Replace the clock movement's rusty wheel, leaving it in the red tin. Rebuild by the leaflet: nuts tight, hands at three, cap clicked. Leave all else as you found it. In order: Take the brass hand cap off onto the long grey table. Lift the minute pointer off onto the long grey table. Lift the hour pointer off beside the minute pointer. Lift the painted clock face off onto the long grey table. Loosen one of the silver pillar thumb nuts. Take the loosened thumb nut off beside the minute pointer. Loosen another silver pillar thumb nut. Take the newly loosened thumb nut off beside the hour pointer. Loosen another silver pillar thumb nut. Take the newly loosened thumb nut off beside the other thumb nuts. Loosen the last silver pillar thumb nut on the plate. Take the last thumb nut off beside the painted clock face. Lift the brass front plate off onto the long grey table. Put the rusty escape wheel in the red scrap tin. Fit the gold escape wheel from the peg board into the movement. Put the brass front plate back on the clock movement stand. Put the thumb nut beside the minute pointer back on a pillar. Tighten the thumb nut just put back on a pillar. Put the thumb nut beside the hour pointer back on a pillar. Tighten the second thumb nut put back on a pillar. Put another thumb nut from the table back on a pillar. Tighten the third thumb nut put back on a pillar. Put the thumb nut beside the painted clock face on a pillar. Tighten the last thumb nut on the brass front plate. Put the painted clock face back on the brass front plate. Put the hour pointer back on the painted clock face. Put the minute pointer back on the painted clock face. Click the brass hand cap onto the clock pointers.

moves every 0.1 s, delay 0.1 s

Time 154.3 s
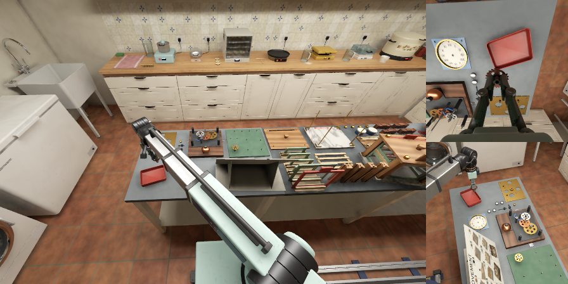C548 R416681387500600500400500495013e433625368 E498548

R485548482
R493544492
R497535497
R500527499
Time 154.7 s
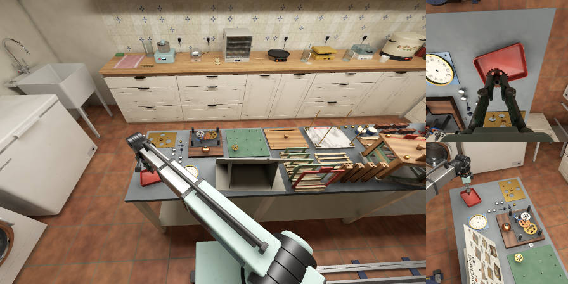C548 R411695381500600500400500495013e429636364 E498548

R501523500
R500520500
R500518500
R500513500
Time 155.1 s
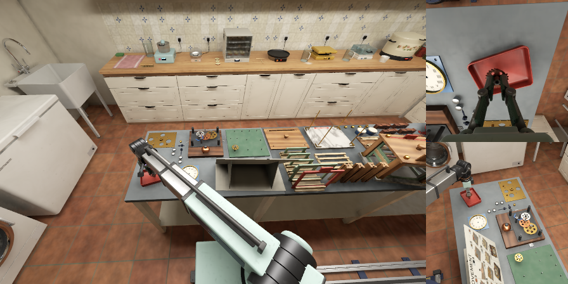C548 R411705381500600500400500495013e429645364 E498548

hold
hold
hold
R500501500500500500513
hold
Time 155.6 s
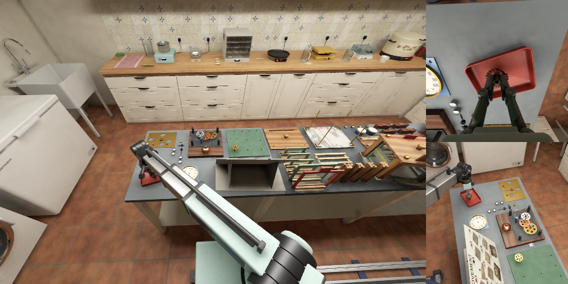C548 R411707381500600500400500495013e429647364 E498548

hold
hold
hold
hold
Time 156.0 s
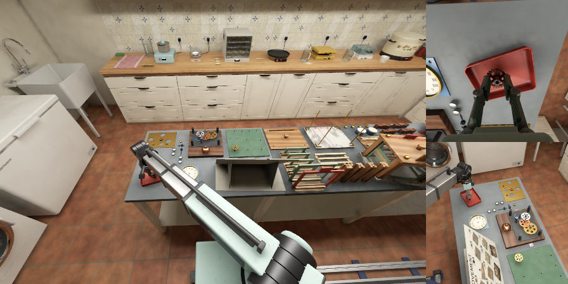C548 R411707381500600500400500495026e429647364 E498548

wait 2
R500489500
R501477501
R506462502
R514455506
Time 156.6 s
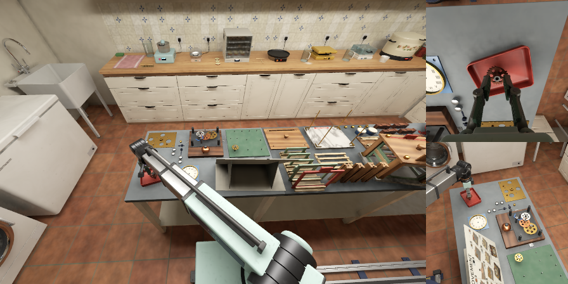C548 R412701381500600500400500495026e430641364 E498548

R529458512
R544466518
R557479524
R563489526
